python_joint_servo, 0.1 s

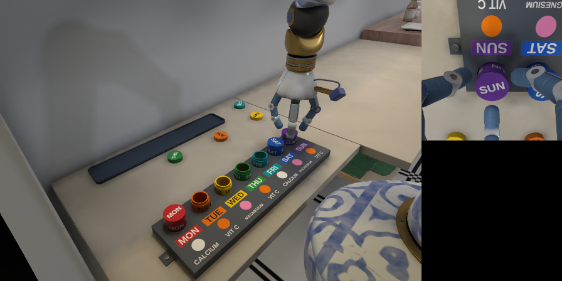R joints 15 24 -11 124 9 32 -92, 401 -156 59, 1 0 -100, 50 86 0, 46, tips 0 -32 147, 27 16 146, -27 16 146. Torso joints 512. Base. Camera 132 347 395, 62 -55 -56, -69 -72 -5
arm.servo_j([0.255, 0.426, -0.199, 2.161, 0.155, 0.561, -1.612])
arm.gripper.move(0.046)
arm.move_thumb(0.000, -0.032, 0.147)
arm.move_index(0.027, 0.016, 0.146)
arm.move_middle(-0.027, 0.016, 0.146)
torso.move(0.512)
base.move(0.000, 0.000, 0.000)

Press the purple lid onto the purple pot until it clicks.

arm.servo_j([0.261, 0.443, -0.193, 2.163, 0.161, 0.542, -1.617])
arm.gripper.move(0.040)
arm.move_thumb(0.000, -0.027, 0.147)
arm.move_index(0.024, 0.014, 0.146)
arm.move_middle(-0.024, 0.014, 0.146)
